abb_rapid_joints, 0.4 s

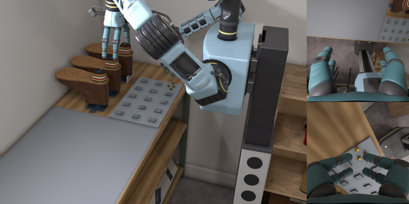R joints 36 95 -68 104 -94 57 48, 337 -493 54, 0 0 -100, -79 61 0, 19, tips 19 -18 109, 19 18 109, -19 18 109, -19 -18 109. L joints 149 33 -116 93 -42 99 -37, 403 138 485, 0 0 -100, 0 -100 0, 112, tips 19 66 131, 19 -66 131, -19 -66 131, -19 66 131. Torso joints 713. Base. Camera -43 1357 1088, 21 -82 -54, -97 -26 2
T_ROB_R: MoveAbsJ [35.5,95.3,-68.2,103.8,-93.7,57.0,47.8], vmax, fine, tool0;
T_ROB_R: g_MoveTo 19.1;
T_ROB_R: Set_thumb [18.7,-17.8,109.1];
T_ROB_R: Set_index [18.6,17.5,109.0];
T_ROB_R: Set_middle [-18.6,17.6,108.8];
T_ROB_R: Set_ring [-18.6,-18.3,108.8];
T_ROB_L: MoveAbsJ [149.2,32.9,-116.1,93.3,-42.3,98.8,-37.5], vmax, fine, tool0;
T_ROB_L: g_MoveTo 111.7;
T_ROB_L: Set_thumb [18.6,66.1,131.0];
T_ROB_L: Set_index [18.6,-66.1,131.0];
T_ROB_L: Set_middle [-18.6,-66.1,131.0];
T_ROB_L: Set_ring [-18.6,66.1,131.0];
Set_torso [713.3];
Set_base [0.0,0.0,0.0];

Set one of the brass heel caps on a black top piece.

T_ROB_R: MoveAbsJ [32.6,93.4,-71.2,97.7,-92.6,50.9,36.2], vmax, fine, tool0;
T_ROB_R: g_MoveTo 19.2;
T_ROB_R: Set_thumb [18.7,-17.9,109.2];
T_ROB_R: Set_index [18.6,17.6,108.9];
T_ROB_R: Set_middle [-18.6,17.9,108.9];
T_ROB_R: Set_ring [-18.6,-18.2,108.9];
T_ROB_L: MoveAbsJ [149.3,33.0,-116.1,93.4,-42.3,98.8,-37.5], vmax, fine, tool0;
Set_base [0.0,0.2,0.0];
